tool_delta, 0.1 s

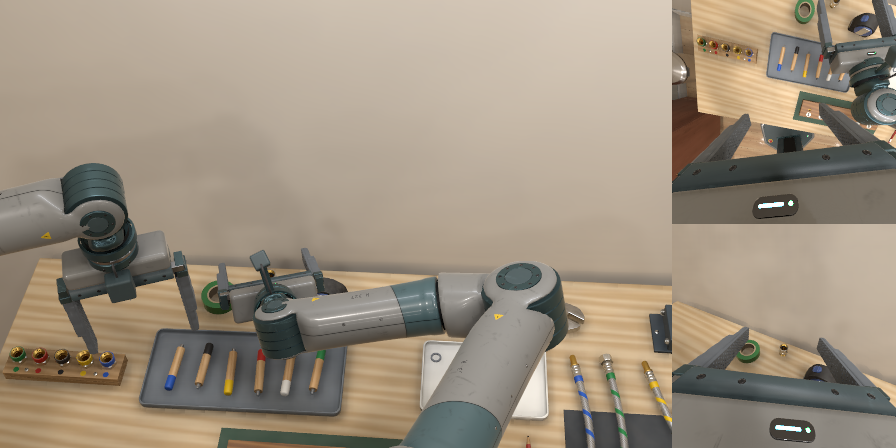R -200 1195 986, -20 48 85, 98 3 21, 128. L -336 1032 744, 0 100 0, 97 0 24, 128. Camera 1310, -5 74 67, 100 7 0

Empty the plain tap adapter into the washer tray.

R492505500495497499500 L500500500500500500500
